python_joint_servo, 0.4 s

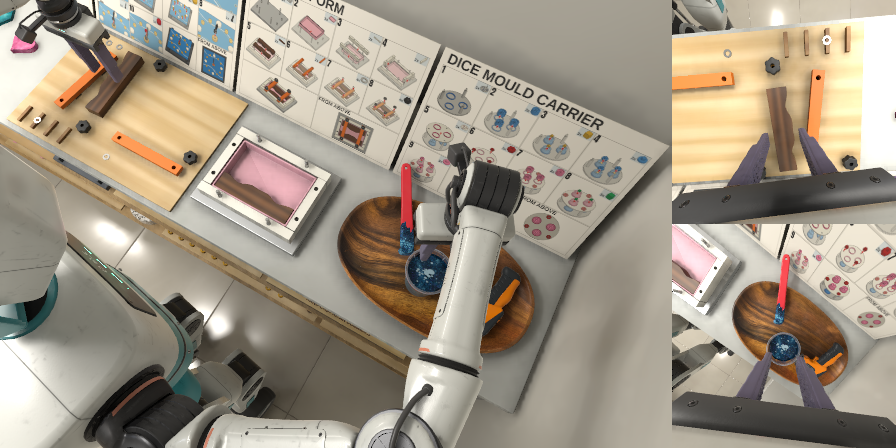R joints 129 47 -126 77 -64 91 -17, 515 -363 212, 0 0 -100, 63 -78 0, 45. L joints 104 78 -107 92 93 -87 -153, 428 492 69, 0 0 -100, -24 97 0, 54. Torso joints 381. Base. Camera 239 -361 962, 25 21 -94, 64 -77 0
right.servo_j([2.251, 0.824, -2.193, 1.345, -1.125, 1.593, -0.294])
right.gripper.move(0.045)
left.servo_j([1.820, 1.362, -1.859, 1.599, 1.623, -1.526, -2.670])
left.gripper.move(0.054)
torso.move(0.381)
base.move(0.000, 0.000, 0.000)

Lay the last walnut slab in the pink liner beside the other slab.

right.servo_j([2.250, 0.824, -2.194, 1.345, -1.125, 1.592, -0.293])
left.servo_j([1.833, 1.357, -1.950, 1.604, 1.621, -1.447, -2.663])
